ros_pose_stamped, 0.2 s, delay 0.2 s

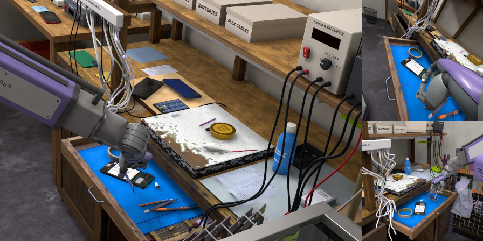R 444 255 92, -22 3 -98, 5 100 2, 0, tips 18 38 104, 19 56 103, 7 32 70, -8 28 65, -16 30 56. Camera 773 -900 934, -14 87 -48, 97 21 10
pose: {position: {x: 0.4442, y: 0.2554, z: 0.0917}, orientation: {x: -0.024, y: -0.994, z: -0.014, w: 0.109}}
gripper: {position: 0.0000}
thumb: {thumb_x: 0.0179, thumb_y: 0.0378, thumb_z: 0.1036}
index: {index_x: 0.0192, index_y: 0.0562, index_z: 0.1032}
middle: {middle_x: 0.0068, middle_y: 0.0321, middle_z: 0.0704}
ring: {ring_x: -0.0077, ring_y: 0.0283, ring_z: 0.0648}
little: {little_x: -0.0163, little_y: 0.0305, little_z: 0.0561}

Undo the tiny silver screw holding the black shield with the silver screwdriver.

pose: {position: {x: 0.4397, y: 0.2750, z: 0.0969}, orientation: {x: -0.130, y: -0.969, z: 0.014, w: 0.210}}
thumb: {thumb_x: 0.0181, thumb_y: 0.0441, thumb_z: 0.0998}
index: {index_x: 0.0205, index_y: 0.0500, index_z: 0.0992}
middle: {middle_x: 0.0067, middle_y: 0.0320, middle_z: 0.0702}
ring: {ring_x: -0.0078, ring_y: 0.0284, ring_z: 0.0632}
little: {little_x: -0.0159, little_y: 0.0305, little_z: 0.0568}
